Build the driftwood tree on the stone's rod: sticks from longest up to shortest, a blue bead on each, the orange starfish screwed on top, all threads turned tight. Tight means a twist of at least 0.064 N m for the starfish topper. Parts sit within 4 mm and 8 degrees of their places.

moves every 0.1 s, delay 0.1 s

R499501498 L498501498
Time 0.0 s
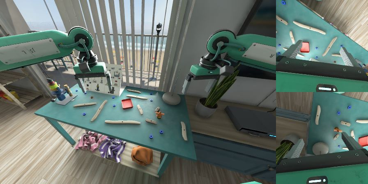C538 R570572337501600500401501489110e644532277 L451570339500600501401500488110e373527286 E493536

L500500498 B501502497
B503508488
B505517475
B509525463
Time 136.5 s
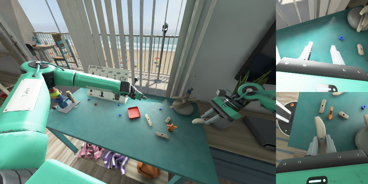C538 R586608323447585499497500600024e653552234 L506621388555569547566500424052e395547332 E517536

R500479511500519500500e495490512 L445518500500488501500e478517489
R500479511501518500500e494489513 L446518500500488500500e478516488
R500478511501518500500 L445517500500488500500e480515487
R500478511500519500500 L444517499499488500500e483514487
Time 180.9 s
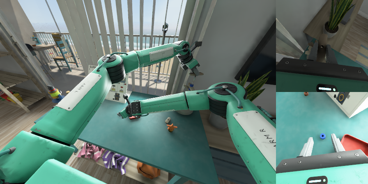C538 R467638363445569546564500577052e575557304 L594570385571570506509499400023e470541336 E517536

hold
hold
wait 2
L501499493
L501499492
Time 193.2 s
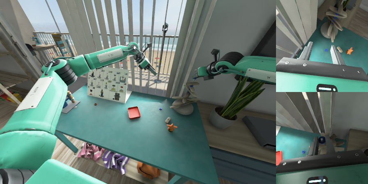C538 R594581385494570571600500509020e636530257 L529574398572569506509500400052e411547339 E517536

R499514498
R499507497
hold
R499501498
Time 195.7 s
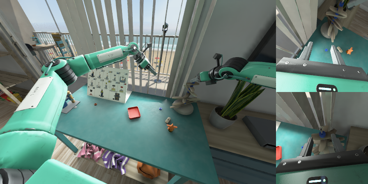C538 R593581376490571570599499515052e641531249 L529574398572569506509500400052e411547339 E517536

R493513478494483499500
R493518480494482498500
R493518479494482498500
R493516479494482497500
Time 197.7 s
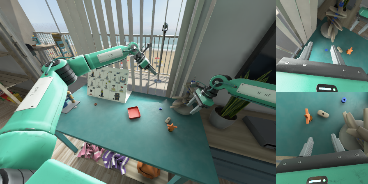C538 R579614346467594503509500600052e642548257 L529574398572569506509500400052e411547339 E517536

R489516501500482494500
R489516503501482494500
R488516505501482494500
R488516507501482494500
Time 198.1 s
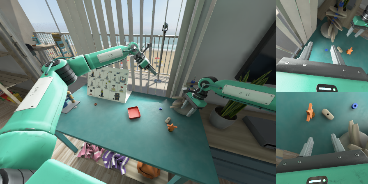C538 R574621347476597496481500598052e636549265 L529574398572569506509500400052e411547338 E517536

R488516508502482494500
R487515509503483494500e472511531
R487515509503483494500e471511530
R487515509503482494500e471514529
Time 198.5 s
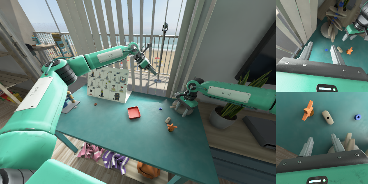C538 R569628351486599493456500590052e629551274 L529574398572569506509500400052e411547338 E517536

R487516509504482495500e473515526
R487515509504482495500e473517525
R488515509504483495500e474518523
R488514508504484496500
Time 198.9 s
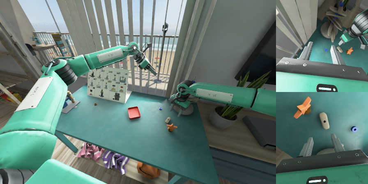C538 R563635356496600495433500574052e621552282 L529574398572569506509500400052e411547338 E517536

R491511506504487497500
R494508504503491498500
R497504502502496499500
hold
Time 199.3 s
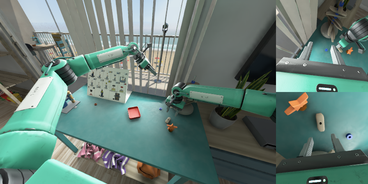C538 R560639359500600500421500561052e617555286 L529574398572569506509500400052e411547338 E517536

R500500498500500500500
hold
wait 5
R497504495
R494510491
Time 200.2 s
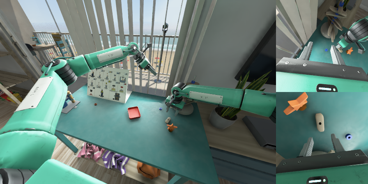C538 R560639359500600500421500561052e617555286 L529574398572569506509500400052e411547338 E517536

R491520486
R489526484
R492524488
R497518494
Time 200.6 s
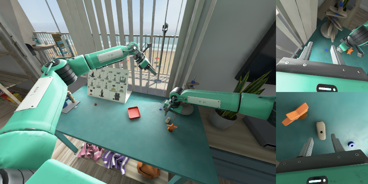C538 R556648354500600500421500561052e616559286 L529574398572569506509500400052e411547338 E517536

R499509498
hold
hold
R500500498500500500460
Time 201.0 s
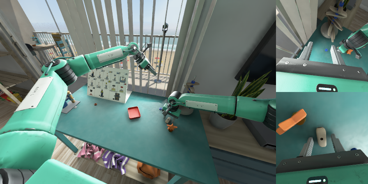C538 R556651353500600500421500561052e616561287 L529574398572569506509500400052e411547338 E517536

R500500498500500500460
R500501499500500500460
R500501499500500500475
hold
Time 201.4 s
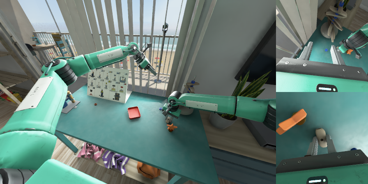C538 R556651353500600500421500561024e616561287 L529574398572569506509500400052e411547338 E517536

hold
R500494498 L501505497
R501486499 L503512496500501500500
R503474500 L504523493500503500500
R505464502500501500500e494488503 L506532491500504500500
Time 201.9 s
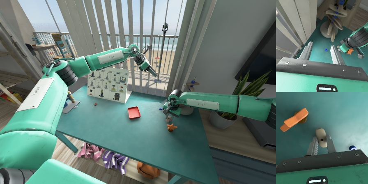C538 R556645354500600500421500561024e617558286 L530579397572569505506500400052e411550339 E517536

R509455505500503500500e495485502 L507540489500505500500
R513450508500504499500 L508546487500506500500
R517451509500504500500 L508548487500505500500
R518451509500504500500 L509549488500505500500
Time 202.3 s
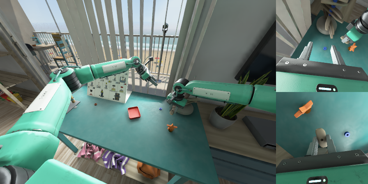C538 R561627357500600500424500565024e619549283 L533596393572569499499500400052e412557340 E517536

R518452509500504500500 L508547488500506500500
R518452510500504499500 L508547488500506500500
R518451510500504499500 L508548487500506500500
R519452510500504500500e485490509 L508547487501505500500e529532504
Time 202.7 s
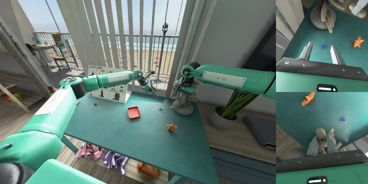C538 R568606361500600500428500569024e620540280 L537617389572569493491500400052e415569341 E517536

R521453511500504500500 L507543489501505501500
R521453512500504500500 L506536491500504501500
R522455513500504500500 L504527492500503500500
R524456514500504500500 L502517495
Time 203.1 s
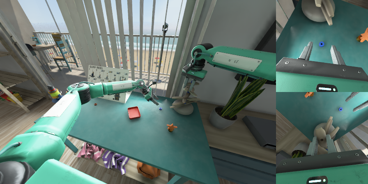C538 R577585367500600500432500573024e619532278 L540634385571570488484499401052e419578341 E517536

R527459514500504499500 L501507497
R530461515500504499500
R530471517499503499500
R529483518
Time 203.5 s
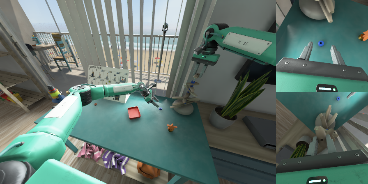C538 R590567374500600499436500577024e614527279 L540637384571569488483500401052e420581341 E517536

R524502516499501498500
R516516510498500498500
R504523503499499498500
R492522496
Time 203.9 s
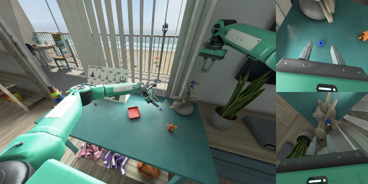C538 R603567383499600498441501581024e606528285 L540637384571569488483500401052e420581340 E517536

R486517492
hold
R479509492498494498500
hold
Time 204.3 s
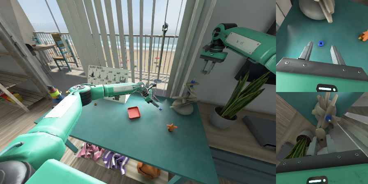C538 R605569383500600499443500582024e607530285 L540637384571569488483500401052e420581341 E517536

hold
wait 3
R480508491
hold
R481508491498494499500
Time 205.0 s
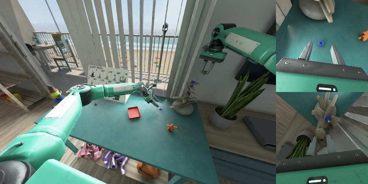C538 R605570383500600499443501582024e607530285 L540637384571569488483500401052e420581341 E517536

R481508492
hold
R474508492
R464509492
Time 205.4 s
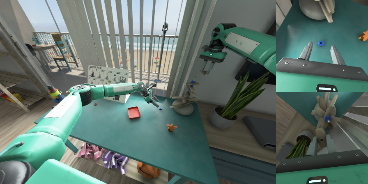C538 R605570384500600499443501582024e606530286 L540637384571569488483500401052e420581341 E517536

R459509492499494499500
R462510492499495499500
R470511492
R478511492
